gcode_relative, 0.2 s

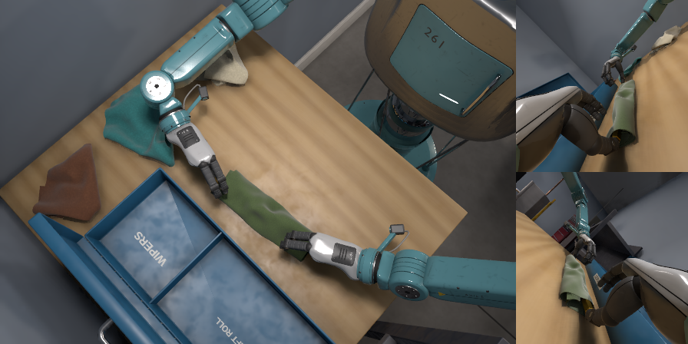R 579 -189 893, 18 58 -80, 21 77 61, 47, tips 15 16 124, 21 78 125, 4 78 125. L 553 31 887, 24 -44 -87, -40 77 -50, 48, tips 16 -15 124, 21 -78 125, 4 -78 126. Base. Camera 700 41 1773, -22 -20 -96, -69 72 1

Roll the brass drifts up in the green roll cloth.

T1 G91 G1 X-0.2 Y0.4 Z4.4 A0.0 B0.0 C0.0 S36.5
T2 G91 G1 X0.0 Y-0.1 Z4.1 A0.0 B0.0 C0.0 S36.2
